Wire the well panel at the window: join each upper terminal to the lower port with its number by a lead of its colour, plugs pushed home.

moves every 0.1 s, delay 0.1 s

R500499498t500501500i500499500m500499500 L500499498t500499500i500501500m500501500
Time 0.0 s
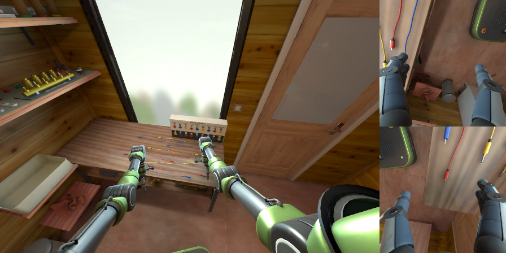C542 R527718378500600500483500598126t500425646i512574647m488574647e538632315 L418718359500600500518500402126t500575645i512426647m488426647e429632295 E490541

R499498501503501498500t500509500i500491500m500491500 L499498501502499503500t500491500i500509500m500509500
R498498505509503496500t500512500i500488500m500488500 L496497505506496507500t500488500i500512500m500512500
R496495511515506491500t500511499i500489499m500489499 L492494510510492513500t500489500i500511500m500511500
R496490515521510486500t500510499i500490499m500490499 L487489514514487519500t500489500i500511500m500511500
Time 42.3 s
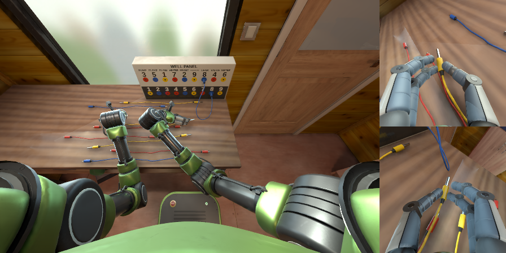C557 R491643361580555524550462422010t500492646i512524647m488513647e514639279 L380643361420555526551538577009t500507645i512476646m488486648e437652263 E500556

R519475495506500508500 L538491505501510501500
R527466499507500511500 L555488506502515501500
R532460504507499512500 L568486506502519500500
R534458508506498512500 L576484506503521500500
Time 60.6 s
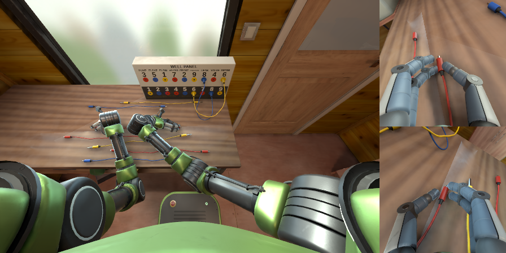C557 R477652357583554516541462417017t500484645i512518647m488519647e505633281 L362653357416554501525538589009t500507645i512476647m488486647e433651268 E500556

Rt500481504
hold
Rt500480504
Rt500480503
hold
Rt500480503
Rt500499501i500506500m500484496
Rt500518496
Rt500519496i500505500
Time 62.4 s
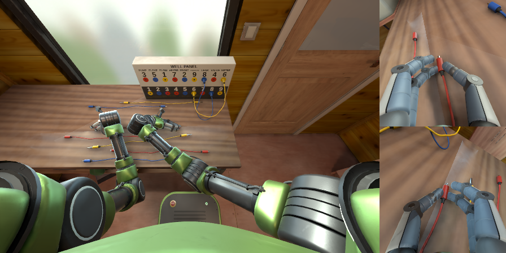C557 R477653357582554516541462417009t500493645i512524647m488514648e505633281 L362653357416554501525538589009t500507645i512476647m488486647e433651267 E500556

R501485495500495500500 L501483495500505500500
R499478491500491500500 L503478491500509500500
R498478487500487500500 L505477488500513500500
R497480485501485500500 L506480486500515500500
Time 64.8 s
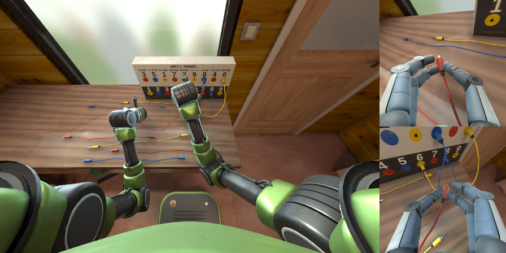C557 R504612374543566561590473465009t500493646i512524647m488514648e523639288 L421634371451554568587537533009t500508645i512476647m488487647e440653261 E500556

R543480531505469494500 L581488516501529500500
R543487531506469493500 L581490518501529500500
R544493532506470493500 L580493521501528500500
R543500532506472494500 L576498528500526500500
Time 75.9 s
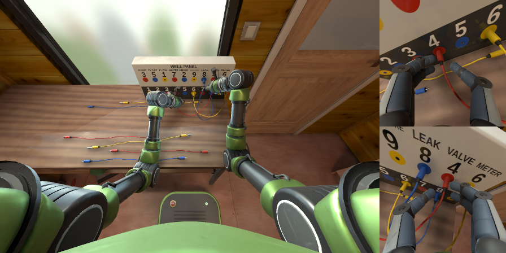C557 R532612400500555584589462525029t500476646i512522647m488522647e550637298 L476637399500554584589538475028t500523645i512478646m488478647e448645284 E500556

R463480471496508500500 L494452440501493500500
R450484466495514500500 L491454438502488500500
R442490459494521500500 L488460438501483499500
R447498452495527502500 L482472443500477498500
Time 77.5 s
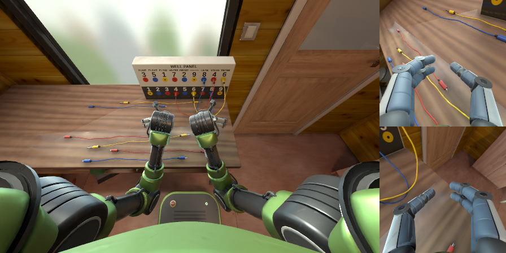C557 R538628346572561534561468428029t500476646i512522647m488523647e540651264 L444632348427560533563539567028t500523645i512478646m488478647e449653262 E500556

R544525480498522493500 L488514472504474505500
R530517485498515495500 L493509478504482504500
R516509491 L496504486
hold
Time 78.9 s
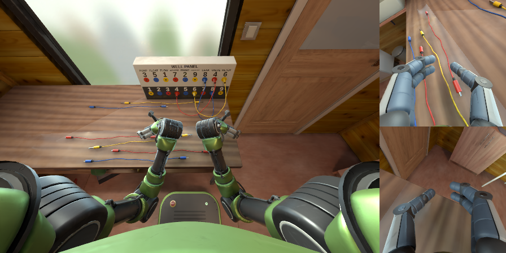C557 R554637337583555509534462414029t500476646i512522647m488523647e544653257 L438637337416554509534538586028t500523645i512478646m488478647e446653257 E500556

B499548501
B499555501
B499561502
B499565502
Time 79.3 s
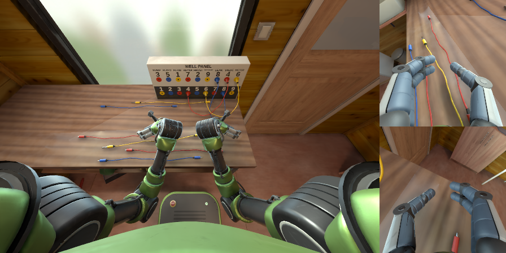C557 R555637337583555509534462414029t500476646i512522647m488523647e545653257 L438637337417554509534538586028t500523645i512478646m488478647e447653257 E500556

B499568502
B499570501
B499570501
B499569501
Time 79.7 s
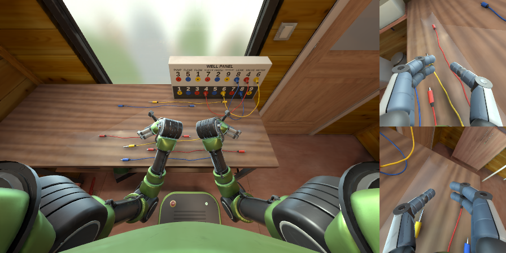C557 R555637337583555509534462414029t500476646i512522647m488523647e546653257 L438637337417554509534538586028t500523645i512478646m488478647e447653257 E500556

B499565502
B499561502
B499555502
R502500499 B499547501
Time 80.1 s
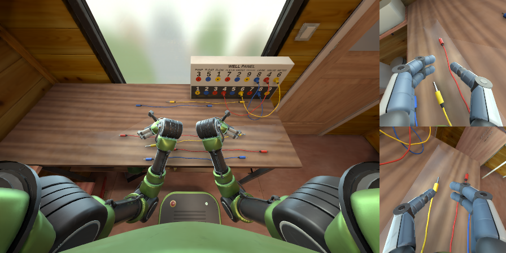C557 R555637337583554509534462414029t500476646i512522647m488523647e546653257 L439637337417555509534538586028t500523645i512478646m488478647e448653257 E500556

B499539501
B499530501
B500520500
B500509500
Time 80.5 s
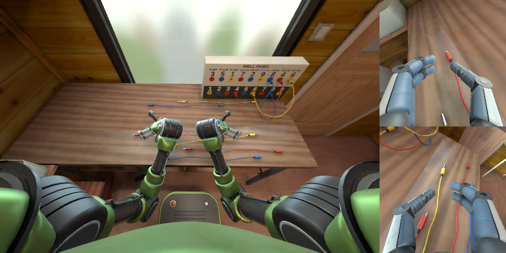C557 R556637337583554509534462414029t500476646i512522647m488523647e547653257 L439637337417555509534538586028t500523645i512478646m488478647e449653257 E500556

hold
hold
hold
hold
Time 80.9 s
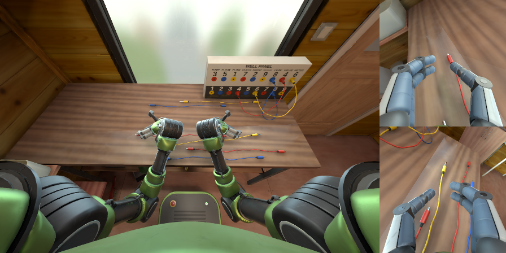C557 R555637337583555509534462414029t500476646i512522647m488523647e546653256 L439637337417555509534538586028t500523645i512478646m488478647e448653257 E500556

hold
hold
hold
hold
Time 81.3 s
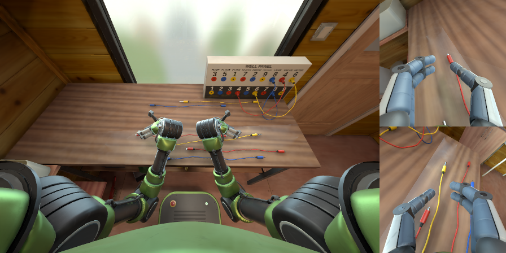C557 R555637337583554509534462414029t500476646i512522647m488523647e546653257 L438637337417555509534538586028t500523645i512478646m488478647e448653257 E500556

L502499510500499500500
L505500522500498500500
R500499499500498500500 L516501539
R500498500500497500500 L529502550501500500500
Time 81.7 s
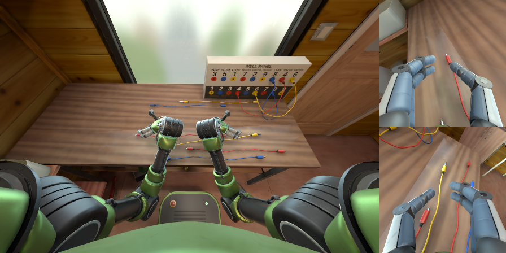C557 R555637337583555509534462414029t500476646i512522647m488523647e546653257 L439637340417555508533538586028t500523645i512478646m488478647e449653259 E500556

R500498499500496500500 L541503556502503500500
R500497499500495500500 L549503558504504500500
R500497498500494500500 L552503558505505499500
R500497498500494500500 L554503558506505498500
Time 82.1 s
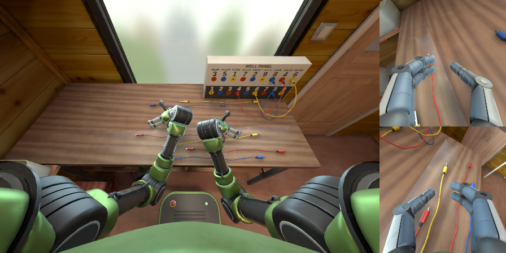C557 R555637337583555512538462416029t500476646i512522647m488523647e546653256 L450638357416554509534537587028t500523645i512478646m488478647e456649272 E500556

R500497499500493500500 L555503558507505496500
R500497499500493500500 L556503558507504496500
R500497499500493500500 L556503558507504496500
R500497498500493500500 L556503558506504496500
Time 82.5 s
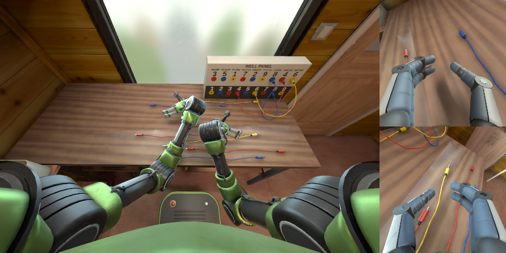C557 R555636337582555518544462419029t500476646i512522647m488523647e547654253 L467640376418555516538531587028t500523645i512478646m488478647e466642285 E500556

R500497498500493500500 L556505557503505496500
R500497499500494500500 L555508555500504498500
R500497499501495500500 L546513551497503500500
R500497499501496500500 L534516544494502502500
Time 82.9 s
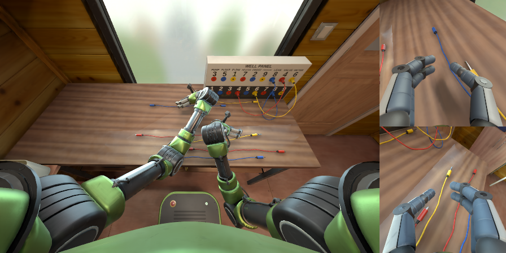C557 R555635337580555524550462422029t500476646i512522647m488523647e548654251 L485641394421557521542526587028t500523645i512478646m488478647e476630298 E500556

R500498499 L518517533492501504500
R499499499 L505515521491500504500
L499510511493500503500
hold
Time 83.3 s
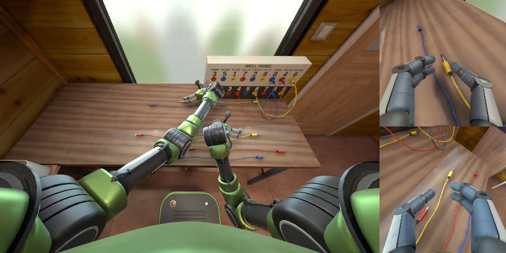C557 R555635337579555528553462424029t500476646i512522647m488523647e549654250 L493647406418555517541535584028t500523645i512478646m488478647e484614309 E500556

L498501501
L498499500500500500500
L499499499
L499499499
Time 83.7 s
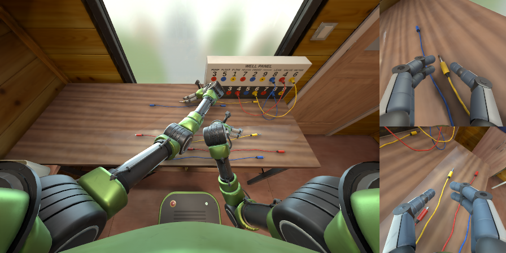C557 R555635337579555528553462424029t500476646i512522647m488523647e549654250 L493648408418554515541538583028t500523645i512478646m488478647e485611312 E500556

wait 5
L498499499
hold
hold
hold
hold
L499504500500498500500t500499500m500501500
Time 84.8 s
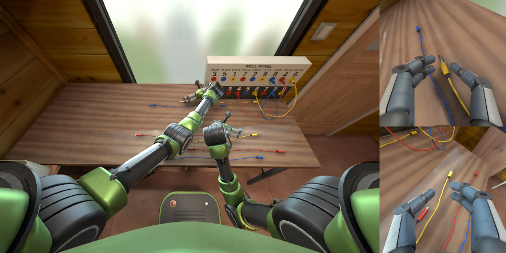C557 R555635337579555528553462424029t500476646i512522647m488523647e549654250 L493648408417554515541538583028t500523645i512478646m488478647e485611312 E500556

L498510500500497500500t500492497i500506498m500507498
L498514500500497500500t500497500i500503500m500503500
L498515500t500494498i500505499m500505499
L499510499t500485494i500511496m500512496
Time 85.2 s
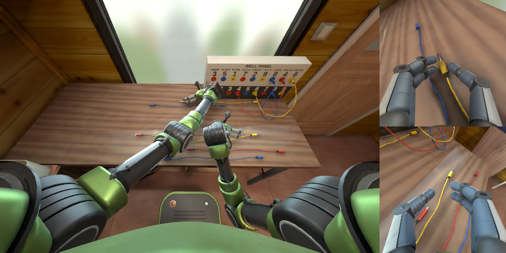C557 R555635337579555528553462424029t500476646i512522647m488523647e549654250 L492651408417554513538538584020t500519644i512481646m488481646e485609313 E500556

Lt500499500i500501500m500501500
Lt500495499i500505499m500505499
Lt500510504i500495503m500495502
Lt500510504m500495502
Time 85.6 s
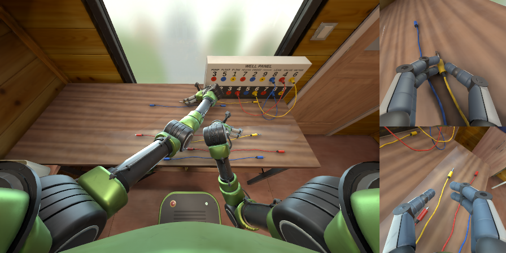C557 R555635337579555528553462424029t500476646i512522647m488523647e549654250 L492653408417554513538538584008t500512642i512486644m488486645e485608313 E500556

Lt500512505m500494502
Lt500504502i500492500m500511499
Lt500489499i500493500m500516496
Lt500480495
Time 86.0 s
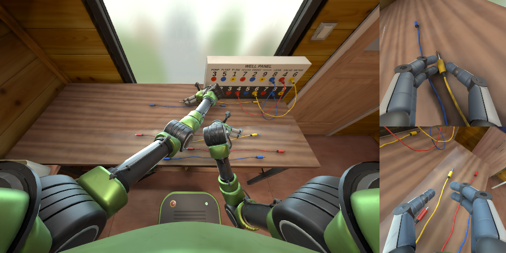C557 R555635337579555528553462424029t500476646i512522647m488523647e549654250 L492652408417554513538538584014t500514644i512479646m488486647e485608314 E500556

Lt500480494m500515494
Lt500478491m500521491
Lt500476488
Lt500475485
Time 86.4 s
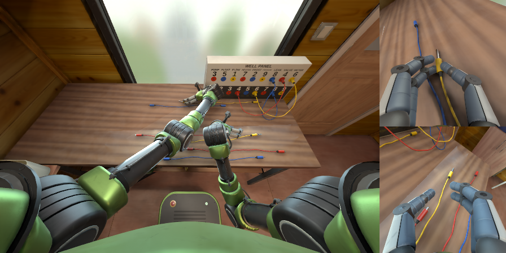C557 R555635337579555528553462424029t500476646i512522647m488523647e549654250 L492653408417554513538538584006t500503643i512476646m488482648e485608313 E500556

Lt500476483
Lt500481485m500530488
Lt500484488m500532487
hold
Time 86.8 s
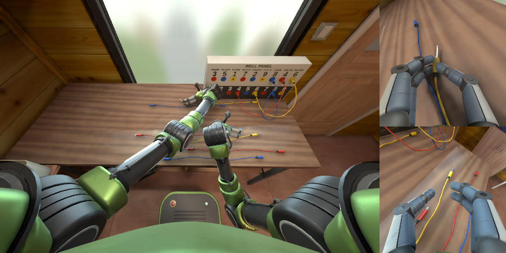C557 R555635337579555528553462424029t500476646i512522647m488523647e549654250 L492653408417554513538538584002t500495639i512476646m488476650e485608313 E500556

hold
L499494499
L499488499
L499479499
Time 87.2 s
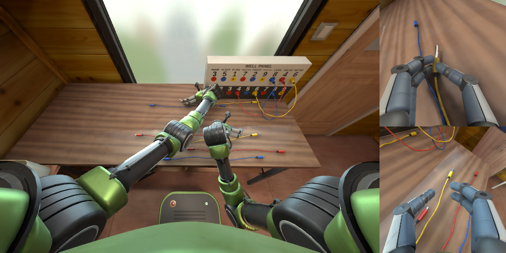C557 R555635337579555528553462424029t500476646i512522647m488523647e549654250 L492653408417554513538538584001t500495639i512476646m488476650e485608313 E500556

L499474499
L499479499
L499487499
hold
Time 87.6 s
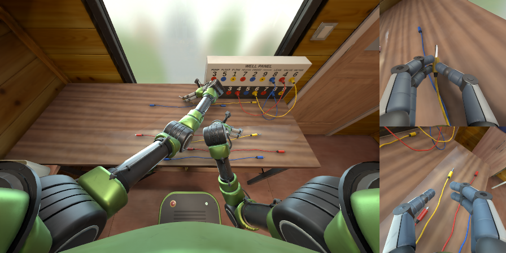C557 R555635337579555528553462424029t500476646i512522647m488523647e549654250 L492646408417554513538538584001t500495639i512476646m488476650e485609313 E500556

hold
hold
hold
hold
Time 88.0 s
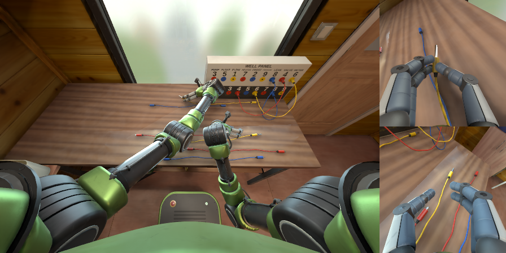C557 R555635337579555528553462424029t500476646i512522647m488523647e549654250 L492645408417554513538538584001t500495639i512476646m488476650e485609313 E500556

hold
hold
hold
hold
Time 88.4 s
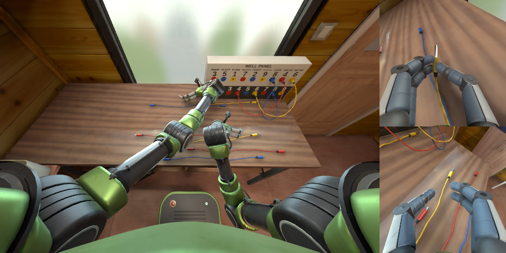C557 R555635337579555528553462424029t500476646i512522647m488523647e549654250 L492645408417554513538538584001t500495639i512476646m488476650e485609313 E500556

hold
hold
hold
R495500510500501500500 L493497500501500499500
R490500521 L483495501502500498500
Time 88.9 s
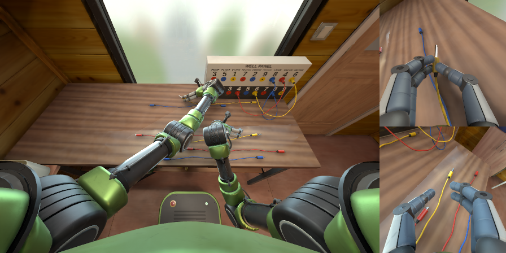C557 R555635337579555528553462424029t500476646i512522647m488523647e549654250 L492645408417554513538538584001t500495639i512476646m488476650e485609313 E500556

R478502536502502501500 L464495503503499497500
R466502547503503502500 L446497505503499496500
R457503553504503503500 L431499505
R454502555504503504500 L422500504501499497500
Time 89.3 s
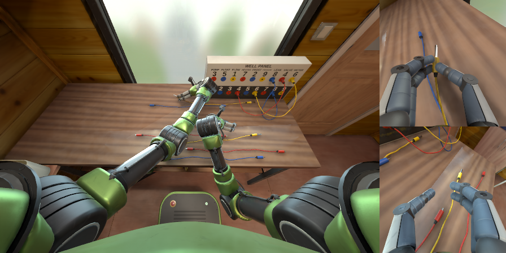C557 R548636349579555526551464422029t500476646i512522647m488523647e544653258 L481644410419557514539534585001t500495639i512476646m488476650e479615312 E500556

R455502554505504504500 L418501502
R456501554505504504500 L417501500500500499500
R457500553505504504500 L417501499499501500500
R457500552505504504500 L417500497498502501500
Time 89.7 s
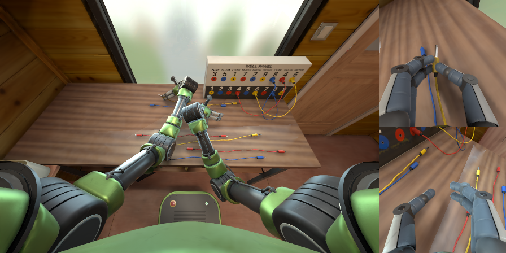C557 R534636367578557525548470418029t500476646i512522647m488523647e535648273 L455645411420559514539533586001t500495639i512476646m488476650e466625309 E500556

R455500551505504504500 L417499496497503502500
R454501550505504503500 L417499495497503502500
R452501548503503503500 L417498494497503502500
R449503547502503502500 L417497492498503502500
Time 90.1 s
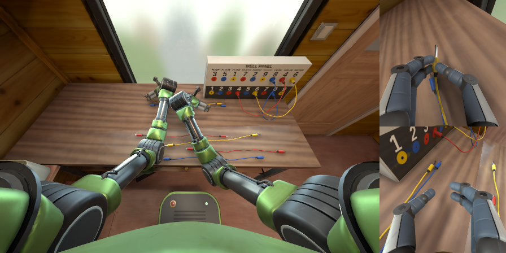C557 R520637383578558524545475414029t500476646i512522647m488523647e526640287 L429645410420558515542536583001t500495639i512476646m488476650e454631306 E500556

R448507544500502501500 L417496491498503503500
R449511540498501499500 L418497489499503503500
R456516534495500497500 L421498487
R464520529492500495500 L426500485501502502500
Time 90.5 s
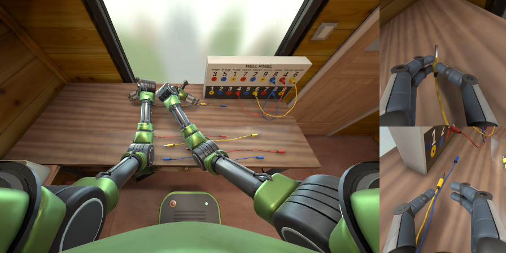C557 R504639398579558521542475413029t500476646i512522647m488523647e515627299 L402644408419556516543539581001t500495639i512476646m488476650e443634303 E500556

R479521521491500495500 L438501484
R492518514491501495500 L453502484502501501500
R500513506 L471502488502500501500
R503506502
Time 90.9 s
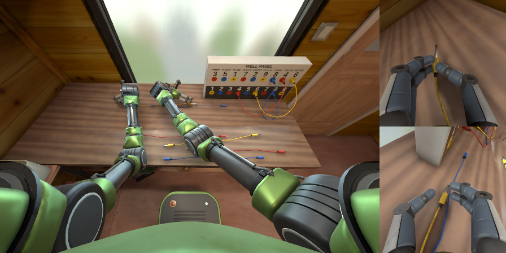C557 R497645404582555515540465415029t500476646i512522647m488523647e508611309 L384645404419555518544539581001t500495639i512476646m488476650e434637299 E500556

hold
hold
hold
hold
hold
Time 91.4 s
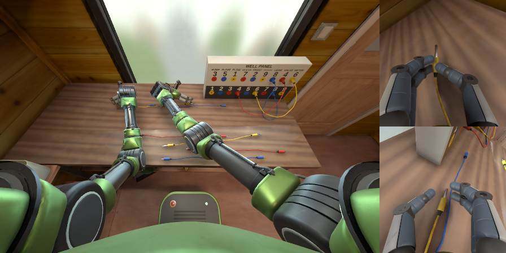C557 R497647405583555514539462416029t500476646i512522647m488523647e507609311 L380645402418555518544538581001t500495639i512476646m488476650e433638297 E500556

hold
hold
R503499498 L503498500
hold
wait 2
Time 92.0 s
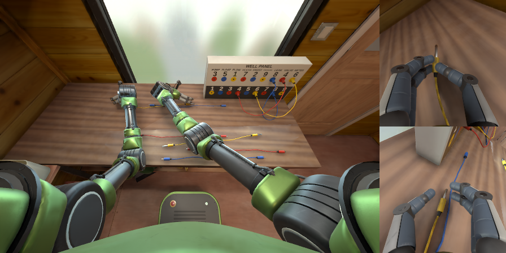C557 R497647405583555514539462416029t500476646i512522647m488523647e507609311 L381645402418555518544538581001t500495639i512476646m488476650e433638297 E500556

R501499499
hold
hold
hold
hold
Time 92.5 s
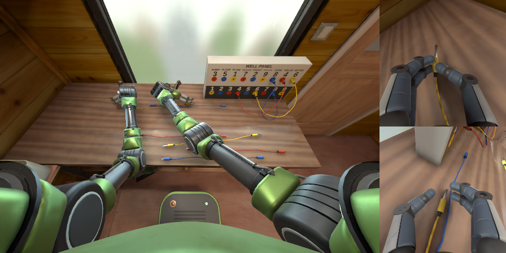C557 R497647405583555514539462416029t500476646i512522647m488523647e507609311 L381645402418555518544538581001t500494639i512476646m488476650e433638298 E500556

hold
R495500495500497500500t500501500i500499500m500499500
R489503491500495500500t500508497i500493498m500494498
R487508489500494499500t500504500i500496500m500497500
R489512490t500507498i500494498m500495499
R493514493500497500500t500515495i500488496m500489497
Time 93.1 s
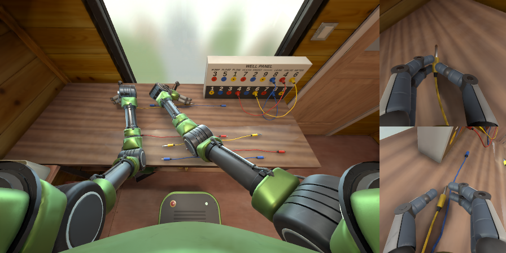C557 R495647404582555516542462417021t500480644i512519646m488520646e507611308 L381645402418555518544538581001t500494639i512476646m488476650e433638297 E500556

R497515496t500501500i500499500m500499500
R500511498t500494503i500505502m500503502
Rt500490504m500505502
Rt500493502
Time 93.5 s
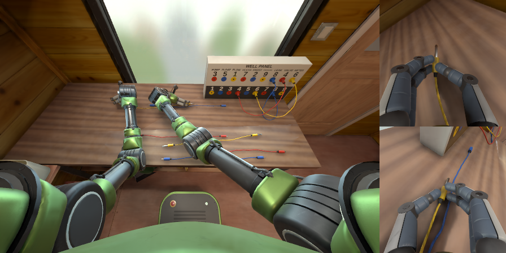C557 R493652402582554519544462419012t500486644i512514645m488516646e506613307 L381645402418555518544538581001t500494639i512476646m488476650e433638298 E500556

Rt500492502
Rt500491502
Rt500490503
Rt500497502i500506500m500493500
Rt500508501m500485497
